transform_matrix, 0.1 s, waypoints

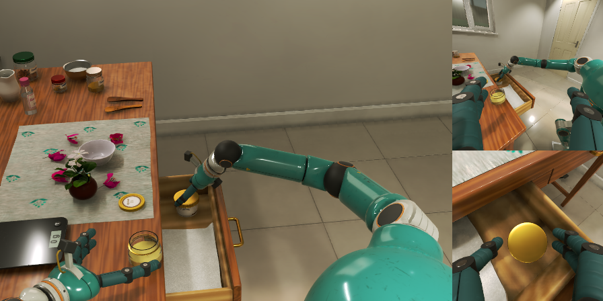R 757 -296 74, 61 3 -79, 17 -98 9, 81, tips 0 -49 145, 12 48 146, -12 48 146. L 466 209 381, 8 -98 -18, -99 -9 6, 126, tips 0 75 145, 12 -74 147, -12 -74 147. Camera -169 711 1118, 51 -66 -55, -79 -61 -1
right matrix: 0.777 0.165 0.608 0.757 0.185 -0.982 0.031 -0.296 0.602 0.089 -0.794 0.074; gripper: 0.081; thumb: 0.000 -0.049 0.145; index: 0.012 0.048 0.146; middle: -0.012 0.048 0.146
left matrix: 0.075 -0.994 0.083 0.466 -0.172 -0.095 -0.980 0.209 0.982 0.059 -0.178 0.381; gripper: 0.126; thumb: 0.000 0.075 0.145; index: 0.012 -0.074 0.147; middle: -0.012 -0.074 0.147

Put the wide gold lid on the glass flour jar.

right matrix: 0.772 0.164 0.615 0.764 0.183 -0.983 0.032 -0.296 0.609 0.088 -0.788 0.059; thumb: 0.000 -0.050 0.145; index: 0.012 0.049 0.147; middle: -0.012 0.049 0.147
